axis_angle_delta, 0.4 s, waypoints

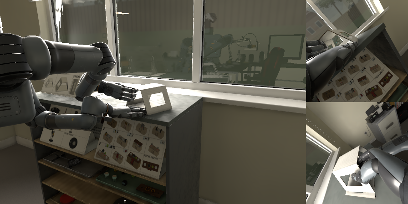R 566 170 937, 96 13 -27, 9 -98 -18, 19, tips 17 28 124, 25 64 125, 6 64 124, -14 64 121. L 499 55 801, 40 9 -91, -89 -19 -41, 28, tips 58 -103 74, 33 -143 96, 6 -153 101, -22 -144 97. Base. Camera 130 -829 1192, 46 84 -28, 87 -49 -2

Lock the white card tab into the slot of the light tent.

right position: -1.9 -0.3 0.1; rotation: 0.17 0.26 0.95 1.6; gripper: 1.9; thumb: 0.0 0.1 0.0; index: 0.0 0.0 0.0; middle: 0.0 0.1 0.0; ring: 0.0 0.0 0.0
left position: 0.0 0.0 -0.5; rotation: -0.14 0.99 -0.01 1.4; gripper: 2.4; thumb: 0.0 0.0 0.0; index: 0.0 0.2 0.2; middle: 0.0 0.5 0.6; ring: 0.0 0.1 0.2
base: 0.0 0.0 0.0
